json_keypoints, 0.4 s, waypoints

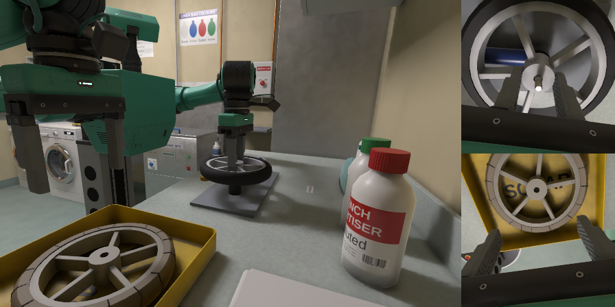R 445 -551 159, 1 0 -100, -7 -100 0, 89. L 552 -216 102, 1 0 -100, -17 -99 0, 37. Base. Camera 710 -753 248, -30 93 -22, 95 31 2
{"right": {"points": [444.7, -551.3, 278.5, 449.4, -496.4, 158.7, 441.4, -605.6, 158.4]}, "left": {"points": [551.3, -215.7, 221.7, 547.2, -243.9, 101.7, 557.0, -188.0, 101.7]}, "base": [0.0, 0.0, 0.000]}

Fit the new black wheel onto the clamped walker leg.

{"right": {"points": [444.4, -551.0, 278.8, 449.1, -496.2, 159.0, 441.0, -605.4, 158.7]}, "left": {"points": [551.4, -215.9, 212.7, 548.3, -239.2, 92.8, 556.3, -193.1, 92.7]}}
